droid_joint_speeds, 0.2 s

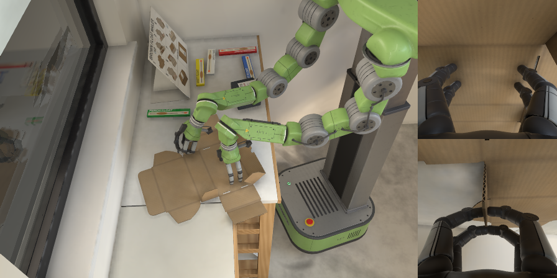R joints -13 18 27 61 148 88 75, 701 -80 45, 54 2 -84, -4 100 0, 0, tips 18 -8 129, 18 6 130, -18 5 129, -18 -5 129. L joints -16 4 49 52 49 -133 -24, 534 62 16, 1 0 -100, -1 100 0, 108, tips 19 61 146, 18 -63 146, -18 -60 146, -18 62 146. Torso joints 693. Base. Camera 788 946 1302, -13 -63 -76, -95 29 -8

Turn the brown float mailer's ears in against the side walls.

[-0.01, -0.07, 0.06, 0.07, -0.03, 0.08, -0.03, 1.00, 0.000, 0.000, 0.000, 0.000, 0.000, 0.000, 0.000, 0.000, 0.000, 0.000, 0.000, 0.000, 0.00, 0.00, 0.00, 0.00, 0.00, 0.00, 0.00, 0.16, 0.000, 0.000, 0.000, 0.000, 0.000, 0.000, 0.000, 0.000, 0.000, 0.000, 0.000, 0.000, 0.000, 0.000, 0.000, 0.00]
